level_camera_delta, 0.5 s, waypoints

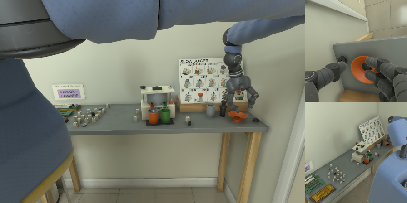R 461 322 791, 35 94 5, -91 32 25, 38, tips 0 -31 176, 15 29 178, -15 30 178. Base. Camera 426, -1 33 94, 100 4 0

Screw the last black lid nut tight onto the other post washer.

R526497505513571515499t500500500i500500500m500500500 B500500500
